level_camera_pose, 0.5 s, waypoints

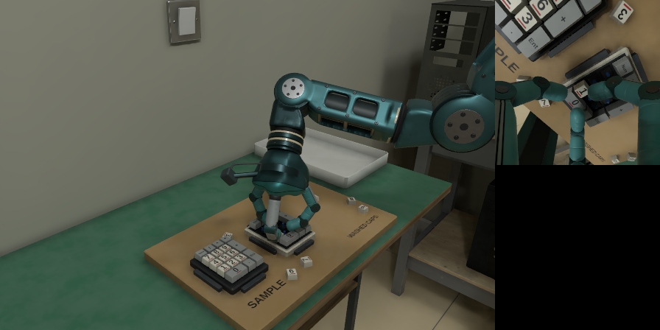R 58 433 639, -1 100 0, 31 1 95, 27, tips 0 -22 136, 19 11 137, -19 11 136. Base. Camera 1350, 0 43 91, 100 0 0
R514608410499600500531501595027t500500500i500500500m500500500 B500500500

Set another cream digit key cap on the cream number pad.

R518608395501600500584500555027
